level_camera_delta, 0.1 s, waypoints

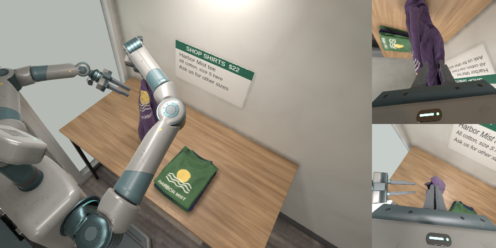R -190 738 916, 1 89 46, 97 10 -20, 3. L -309 888 946, 81 58 -1, 2 -1 100, 36. Base. Camera 1319, 3 78 63, 100 -4 0

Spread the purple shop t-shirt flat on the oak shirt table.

R501500500501501501497 L485512476500478496500 B500500500
